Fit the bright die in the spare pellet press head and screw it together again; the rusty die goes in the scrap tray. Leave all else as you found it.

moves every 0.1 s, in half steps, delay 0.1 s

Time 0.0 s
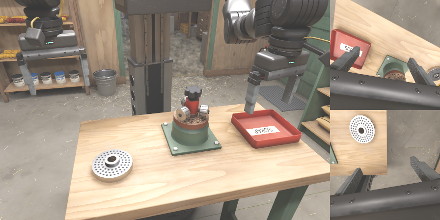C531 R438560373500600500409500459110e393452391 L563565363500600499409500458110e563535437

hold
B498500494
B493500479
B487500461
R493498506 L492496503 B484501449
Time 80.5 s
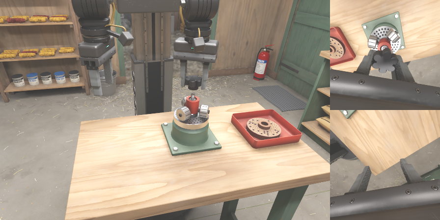C531 R460567388500600500483500402068e407468391 L522569397501600500405501531047e573476421

hold
hold
hold
L502508499
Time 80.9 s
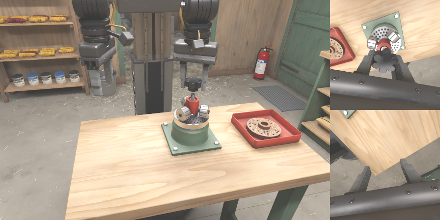C531 R460567388500600500483500402068e407468391 L522570397501600500405501531047e572477420

L503518497499500502500
L502520499
L500518500
L500516500
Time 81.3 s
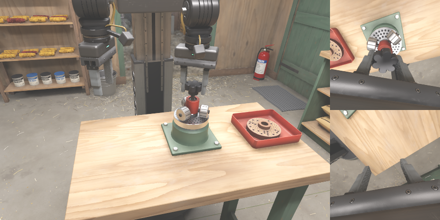C531 R460567388500600500483500402068e407468391 L523573396500600500405500531047e573479420

L500514500
L500508500
hold
hold
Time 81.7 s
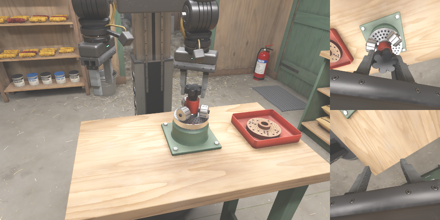C531 R460566388500600500483500402068e407468391 L522575396500600500405500531047e573481420

L500502500500544500500e492484500
L499502502500590500500
L499502502500612500500
L499502502500612500500
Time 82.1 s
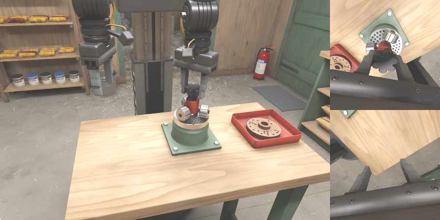C531 R460566388500600500483500402068e407468391 L522575396500600500425500566047e571478420

L499502502500610500500e481472501
L499502502500610500500
L499502502498610499500
L499502502498612499500
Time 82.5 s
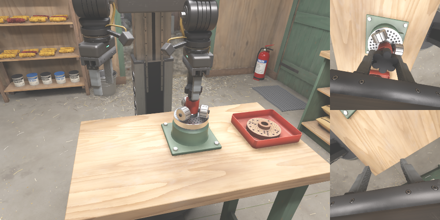C531 R460566388500600500483500402068e407468391 L522575397499600500495500600047e569472420

L499502502498612499500
L500502500498612499500e494494500
L502502501498612499500e498502499
L502502501498612499500e500500500
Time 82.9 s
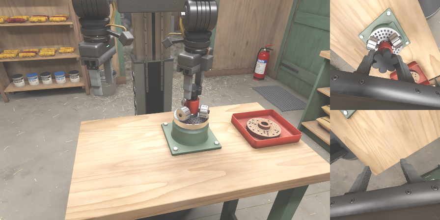C531 R460566388500600500483500402068e407468391 L522575397500600501569500572047e566469421

L502502501498610499500e500500500
L502502501498612499500e504506499
L502502501498612499500
L500502500498610499500e500500500
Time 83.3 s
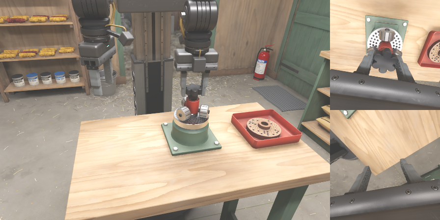C531 R460566388500600500483500402068e407468391 L523575397500600501600500500047e567469421

L500502500498612499500e502502501
L501502498498612499500e506506500
L501502498498612499500
L501502498498612501500e500498500
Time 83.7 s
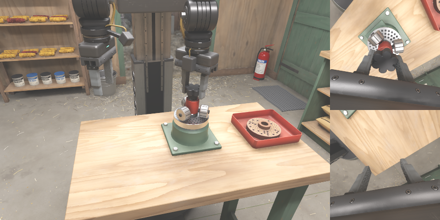C531 R460566388500600500483500402068e407468391 L523575397500600501570500428047e567469421

L501502498498612499500e506506500
L501502498500612500500
L501502498500612500500e500502500
L501502498498610499500e504506499
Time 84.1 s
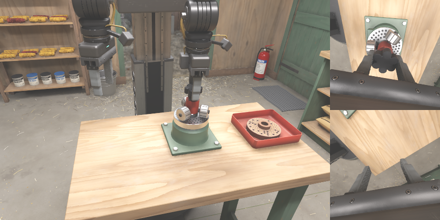C531 R460566388500600500483500402068e407468391 L523575397500600500496500400047e566468421

L498502499500612500500e504506499
L498502499500604500500
L500502500500568500500
L500502500500528500500
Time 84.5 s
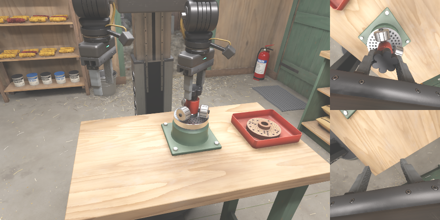C531 R460566388500600500483500402068e407468391 L523575396500600500429500430047e566468421

hold
hold
L500502500500498500514
hold
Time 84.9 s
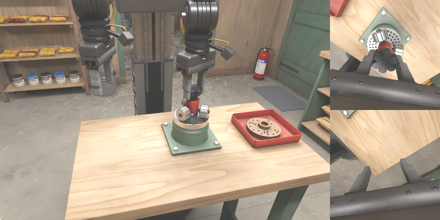C531 R460566388500600500483500402068e407468391 L523575396500600500425500434047e566467421

hold
hold
L500500500500492500500
L500500500499456502500
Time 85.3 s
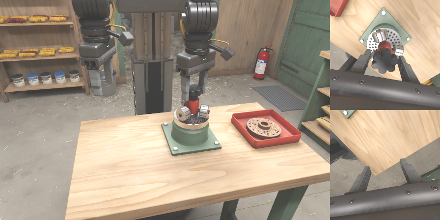C531 R460567388500600500483500402068e407468391 L523576396500600500426500433061e565468421

L499500502499414502500
L501500502500392500500
L500498500500388500500
L500498500500388500500
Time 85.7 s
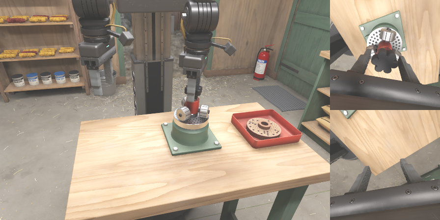C531 R460566388500600500483500402068e407468391 L523576396500600500478500403061e569472421

L500500500500390500500
L499500502500390500500
L501500502500388500500
L502500501500388500500
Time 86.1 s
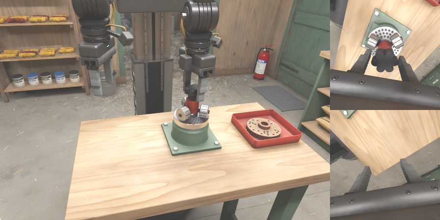C531 R460566388500600500483500402068e407468391 L523575396500600500554500416061e572478420

L500500500500388500500e504514499
L500500500500390500500e498498499
L499498502500388500500
L499500502500390500500e500500500
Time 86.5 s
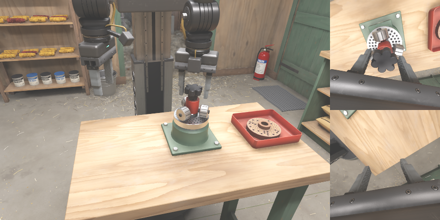C531 R460566388500600500483500402068e407468391 L523575396500600500598500481061e573481420

L499500502500390500500e498496499
L500498500500390500500e498496499
L498498499499388502500e502502501
L499500502500388500500e502498499
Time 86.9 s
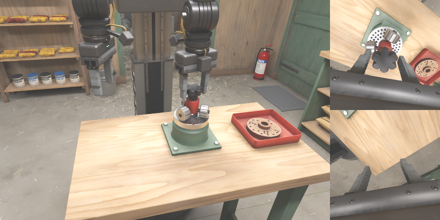C531 R460566388500600500483500402068e407468391 L523575397500600500582500557061e573481420

L499500502502388501500e502500499
L500500500502388501500e498496499
L500500500500388500500e502500499
L500498500500390500500e500496500
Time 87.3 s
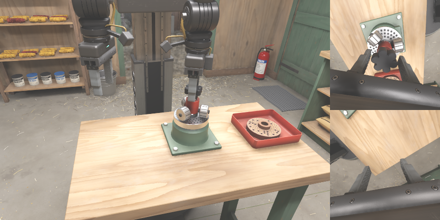C531 R460566388500600500483500402068e407468391 L523575397500600500515500599061e573481420

L499500502500390500500e500502500
L499498502500388500500e500498500
L499500502500390500500e500502500
L500500500500388500500e502496499
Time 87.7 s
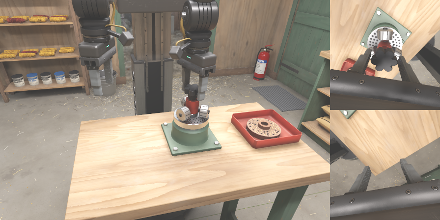C531 R460567388500600500483500402068e407468391 L523575397500600500439500579061e573481420

L500500500500396500500
L500498500500434500500
L501500502500474500500
hold
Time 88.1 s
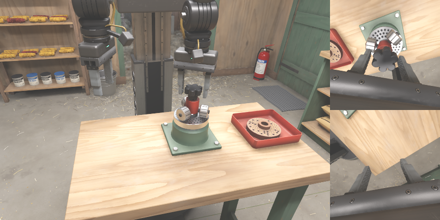C531 R460567388500600500483500402068e407468391 L523575397500600500405500532061e573482420

L500500500500500500460
L500500500500500500460
L500500500500500500460
L500500500500500500460
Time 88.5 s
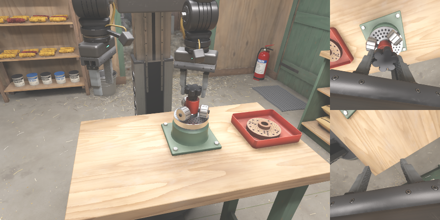C531 R460566388500600500483500402068e407468391 L523575397500600500405500531048e573482420

L500500500500508500490
L500500500500546500490e498486499
L500500500500586500490
L498500499500608500500e492472500
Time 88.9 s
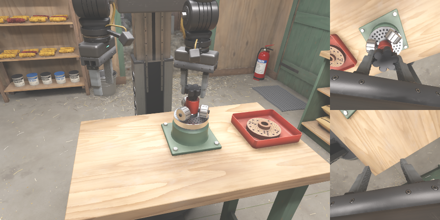C531 R460567388500600500483500402068e407468391 L523575397500600500414500550047e573481420

L498500501500612500500
L498500501500612500500e487470501
L498500501500610500500
L498500501500612500500e483468502
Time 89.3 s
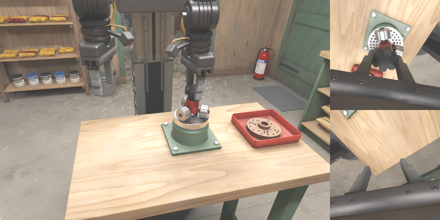C531 R460567388500600500483500402068e407468391 L523575397500600500476500597047e571476420

L497500503500612500500
L497500503500612500500
L497500503500612500500
L497500503500610500500e489488501
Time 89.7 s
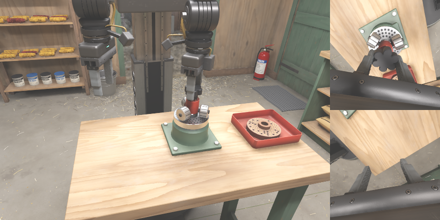C531 R460567388500600500483500402068e407468391 L523575396499600500553500585047e568470421

L498500506498612499500e500502500
L498500506498612499500
L498500506500612500500e500500500
L498500506500612500500e498502499
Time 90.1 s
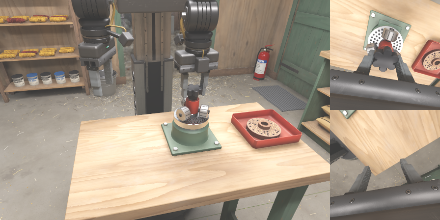C531 R460567388500600500483500402068e407468391 L523575396500600500598500520047e566468421

L500500506498612499500e506504500
L500500506498610499500e506504500
L500500506500612500500e500500500
L500500506500612500500e500500500
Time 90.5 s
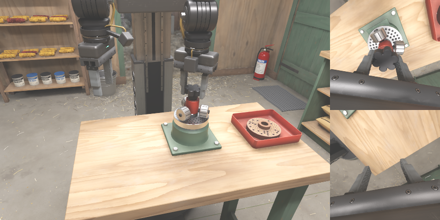C531 R460567388500600500483500402068e407468391 L522575396500600500583501444047e566468421

L503500505500612500500e500500500
L503500505500612500500e506504500
L503500505498612499500
L503500503498612499500e500500500
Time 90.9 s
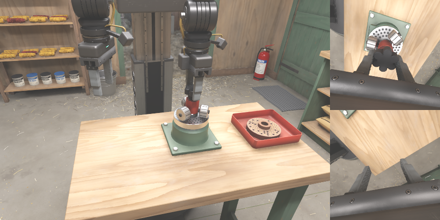C531 R460567388500600500483500402068e407468391 L522575396499600500516501401047e566468421

L503500503498612499500e506504500
L503500503498612499500e502500501
L504500501498602499500
L502500501498566499500
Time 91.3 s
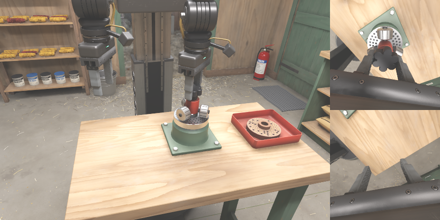C531 R460567388500600500483500402068e407468391 L522575397500600501440500420047e566468421

L502500501498526499500
hold
hold
L502500501498500499514
hold
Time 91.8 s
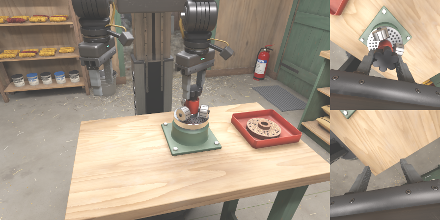C531 R460567388500600500483500402068e407468391 L522575397500600501426500433047e565466421

hold
hold
hold
hold
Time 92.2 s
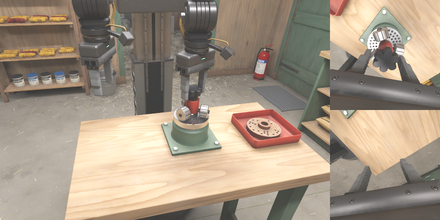C531 R460566388500600500483500402068e407468391 L523575397500600500426500433061e565466421

L500498500500476500500
L500498500500434500500
L500500500499402502500
L502500501499390502500
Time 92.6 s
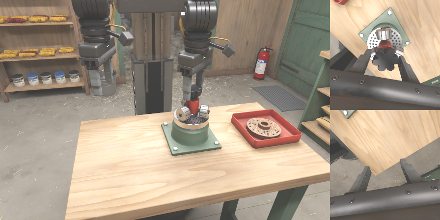C531 R460566388500600500483500402068e407468391 L522575397500600500449500414061e566468421

L502500501500388500500
L499500502502388501500
L500500500500390500500
L500502500500390500500
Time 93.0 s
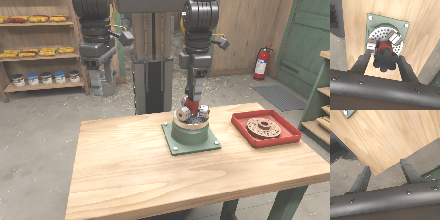C531 R460566388500600500483500402068e407468391 L523575397500600500527500404061e570474420

L500502500500388500500
L500500500500388500500
L500500500500390500500e506520500
L499500502500388500500e500502500
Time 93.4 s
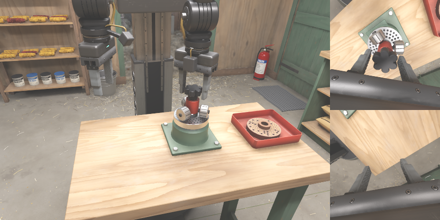C531 R460566388500600500483500402068e407468391 L523575397500600500588500453061e573480420

L499500502500388500500
L500498500500388500500e500498500
L500500500500390500500e502500499
L500498500500390500500e498494499
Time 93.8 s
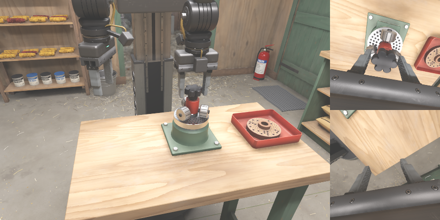C531 R460567388500600500483500402068e407468391 L523575397500600500595500530061e573482420

L499500502500388500500e502502499
L500500500500388500500e498496499
L500502500500388500500e498500499
L500498500500388500500e502494499
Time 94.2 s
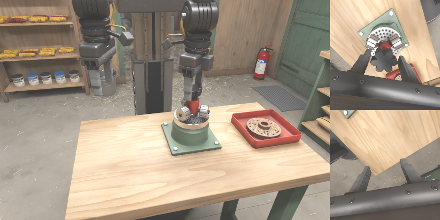C531 R460566388500600500483500402068e407468391 L523575397500600500544500590061e573481420

L499500502499388502500e504502501
L500500500500390500500e498496499
L502500501502388501500e500500500
L500498500500390500500e498494499
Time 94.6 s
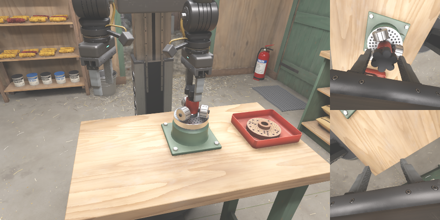C531 R460566388500600500483500402068e407468391 L523575397500600500465500594061e573481420

L500500500500390500500
L500500500500390500500e500502500
L502502501499410502500
L500498500500454500500e502494499
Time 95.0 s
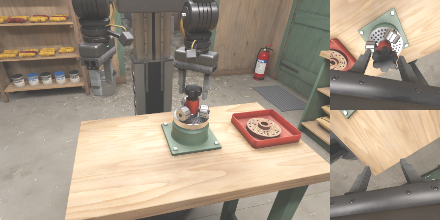C531 R460567388500600500483500402068e407468391 L523575397500600500409500542061e573482420

hold
L500500500500500500500
L499502502500500500460
L500500500500500500460
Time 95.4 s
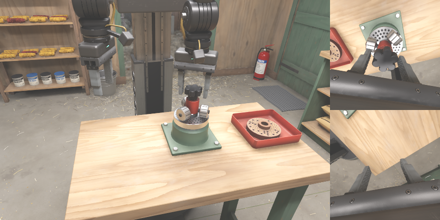C531 R460567388500600500483500402068e407468391 L523575397500600500405500531061e573481420

L500498500500500500460
L500500500500502500460
L500500500500502500490
L500498500500500500490
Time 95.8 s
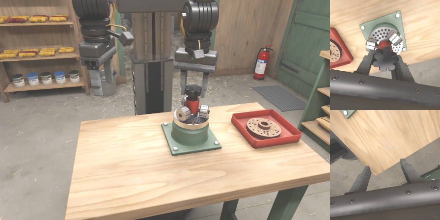C531 R460566388500600500483500402068e407468391 L523575397500600500405500531047e573481420

L500500500500524500490
L500500500500566500500
L500500500500598500500e492472500
L498500501500610500500
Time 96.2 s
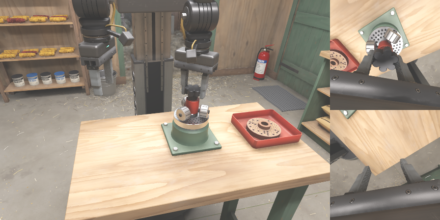C531 R460566388500600500483500402068e407468391 L523575397500600500419500558047e573480420

L498500501500612500500
L498500501500612500500e483468502
L498498501500612500500
L498498501500612500500
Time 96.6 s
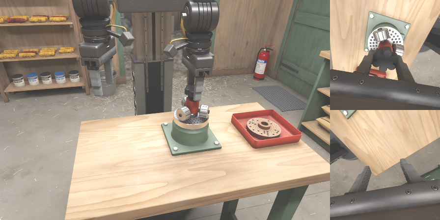C531 R461567388500600500483500402068e407468391 L523576397500600500485500599047e570474420

L497498503500612500500
L497498503500612500500e489484501
L497498503500612500500
L497498505500612500500e500500500
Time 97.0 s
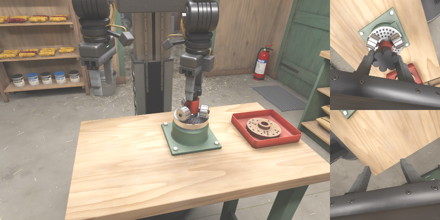C531 R460567388500600500483500402068e407468391 L523576396500600500561500579047e567469421

L498498506498614499500e506506500
L498498506500612500500
L498498506500610500500e496494501
L498498506500612500500e502500501
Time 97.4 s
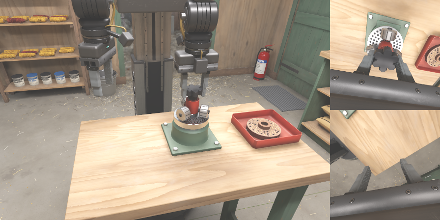C531 R460567388500600500483500402068e407468391 L523576396500600500599500510047e566468421

L500498506500612500500e506504500
L500498506500612500500e502498501
L500498506500612500500e506504500
L501498504500610500500
